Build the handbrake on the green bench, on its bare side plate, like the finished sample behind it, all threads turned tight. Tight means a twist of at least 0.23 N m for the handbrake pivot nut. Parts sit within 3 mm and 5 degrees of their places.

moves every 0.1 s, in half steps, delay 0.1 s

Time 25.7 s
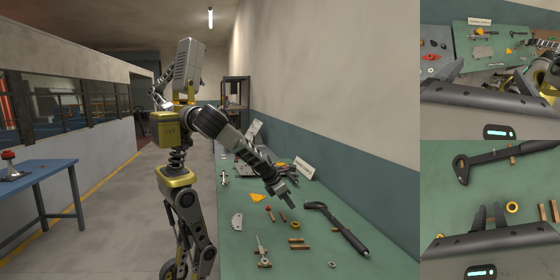C512 R577607435557582503507499400003e501519397 L483481595563570465464486408110e400495622

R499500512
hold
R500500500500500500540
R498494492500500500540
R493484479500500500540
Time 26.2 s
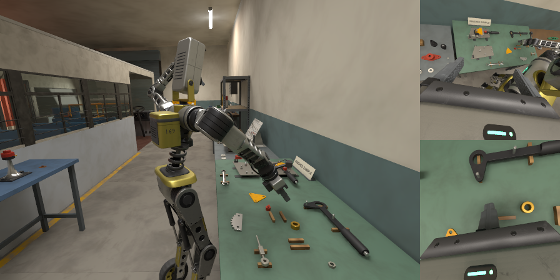C512 R577606442557582506512499401007e503520397 L483481595563570465464486408110e400495622

R489490456499502503515
R482504435500504504500
R480512427501504506500
R479514430500504504500
R485512445499504503500
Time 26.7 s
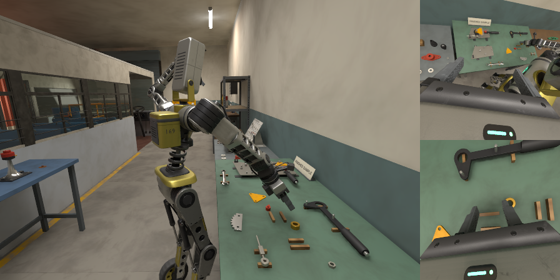C512 R573606429554584505510500400052e496513398 L483481595563570465464486408110e400495622

R490512463
R493508479501502502500
R498504492
hold
hold
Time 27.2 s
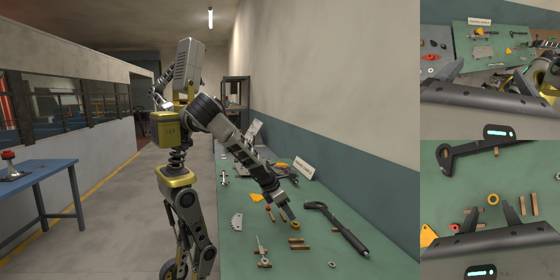C512 R571608419553585504507500400052e495510398 L483481595563570465464486408110e400495622

hold
R512518496
R525538492500498500500
R528542492
R522536495
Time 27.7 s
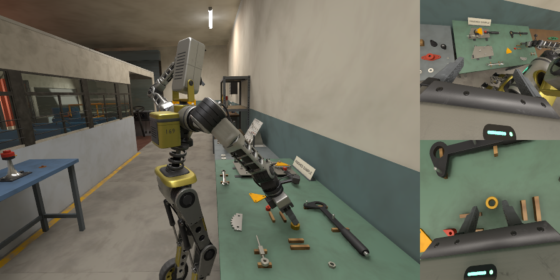C512 R573612419553585505508500400052e498513398 L483481595563570465464486408110e400495622

R517530498
R515526499
R510514502
hold
hold
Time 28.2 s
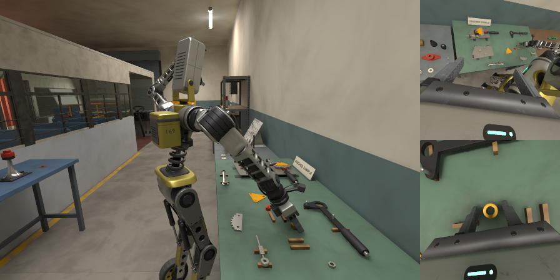C512 R578620418553585505508500400052e504520397 L483481595563570465464486408110e400495622

R499500498
R499500498498500501460
R500500500498500501460
R500500500500500500469
hold
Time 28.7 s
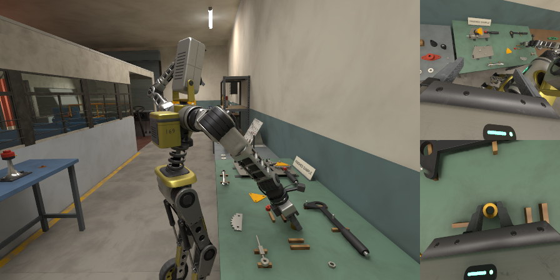C512 R578620418553585504508500400031e504520397 L483481595563570465464486408110e400495622

R500500500
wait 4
R499470503
R498442514
R494442550500492500500
R491456588500484500500
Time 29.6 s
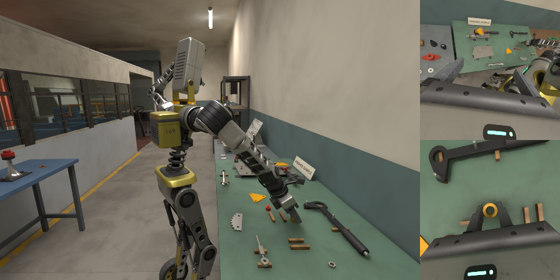C512 R578612421553585504509500400031e502515398 L483481595563570465464486408110e400495622

R490472611500478500500e514504502
R489484623502474499500
R487490628500472500500
R487490628500470500500
R487490628500468500500
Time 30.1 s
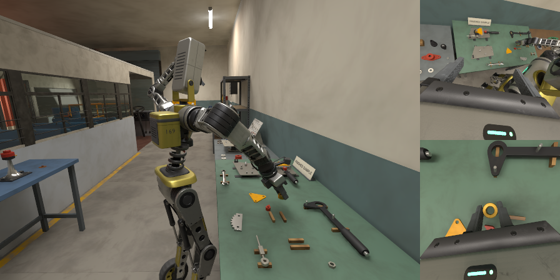C512 R575606453550585516532499405031e508517398 L483481595563570465464486408110e400495622

R487490628502468499500
R485490627503466501500
R484490625501466502500
R482490626500464500500
R480490627500464500500
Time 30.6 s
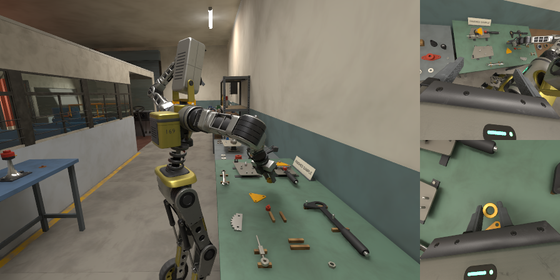C512 R572603488542585532560500420031e529527405 L483481595563570465464486408110e400495622

R479490625500466500500
R477490625502466499500e582530584
R475490626502464499500
R476490623500464500500
R474490624500466500500
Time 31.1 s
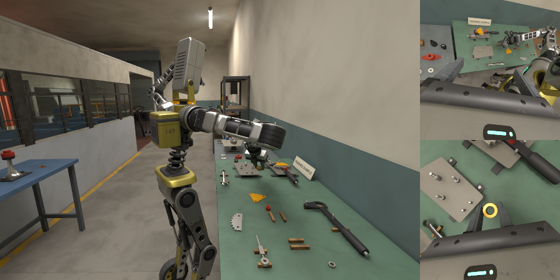C512 R566601523529585544583500445031e553536426 L483481595563570465464486408110e400495622

R474488624500468500500e551510611
R474488624502470499500e541502614
R475490621502472499500
R476492611500476500500
R480498596501480502500
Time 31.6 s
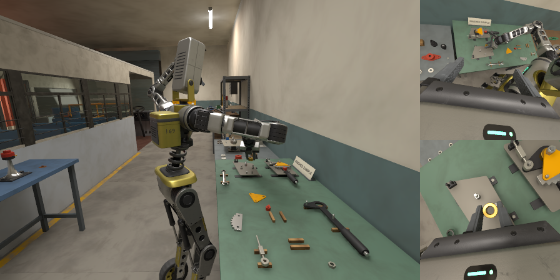C512 R560598557516585550596499471031e566539457 L483481595563570465464486408110e400495622

R486516561503486501500
R494530528502492499500
R497524508500496500500
R500508500500498500500
hold
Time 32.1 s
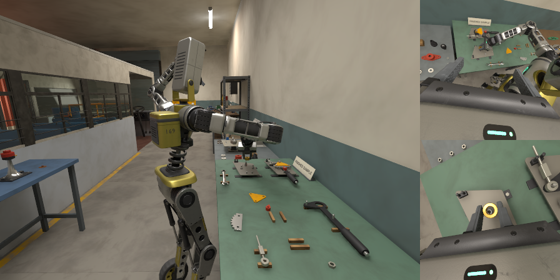C512 R557602569510585552598500480031e567543471 L483481595563570465464486408110e400495622

hold
R500500500
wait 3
R493504499
R486510498
R487518497e498506505
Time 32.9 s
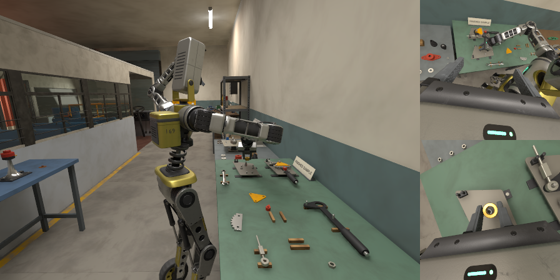C512 R557603569510585552598500480031e567543471 L483481595563570465464486408110e400495622

R493522499e498506505
R498520501
R500520500
R500518500
R500518500
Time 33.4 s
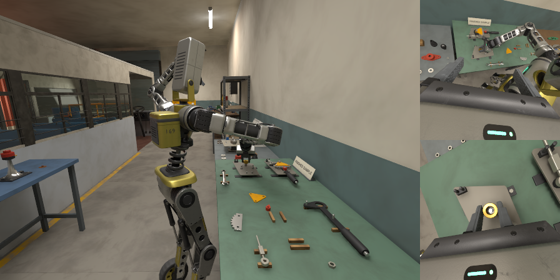C512 R555608569510585552598500480031e566545472 L483481595563570465464486408110e400495622

R500518500
R500518500
R499512498
hold
hold
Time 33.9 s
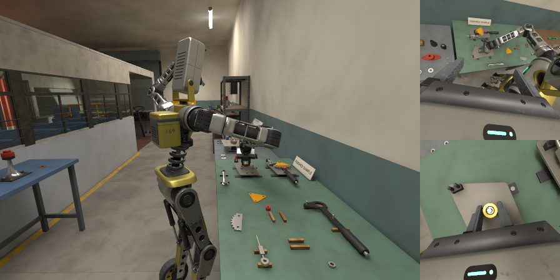C512 R555613569511585552598500480031e565548472 L483481595563570465464486408110e400495622

R500502500500500500510
R500502500500500500508
hold
hold
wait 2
R500470500
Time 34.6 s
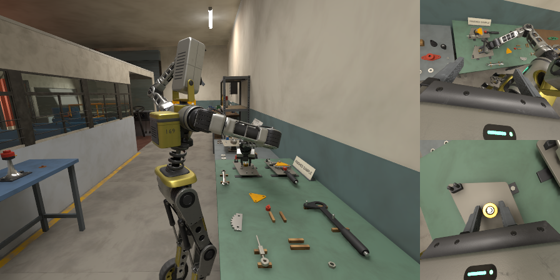C512 R555613569510585552598500480039e565548472 L483481595563570465464486408110e400495622

R502440495
R515426472496500500500
R528428445493500499500e511442447
R539444419492500497500e503446424
R548464401488500495500
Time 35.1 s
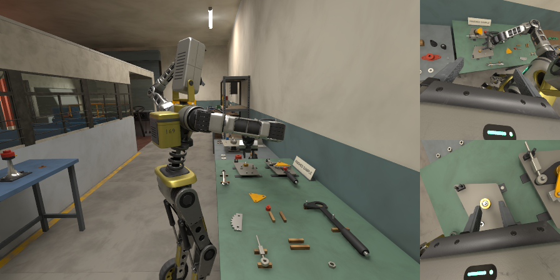C512 R559597560511586549598498480039e567539465 L483481595563570465464486408110e400495622

R555476393485504488500
R559484391480508479500
R561494387478510471500
R563498386476510467500e474484432
R560500386477508469500e469484431
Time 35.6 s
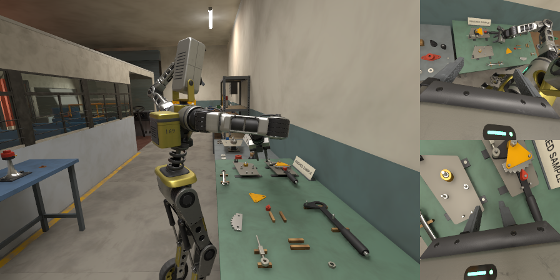C512 R574592530530590533595477476039e563531442 L483481595563570465464486408110e400495622

R559500388478506475500e463488429
R557500387478502484500e457490430
R557500387478500489500
R555500388480498492500
R553502389480498497500
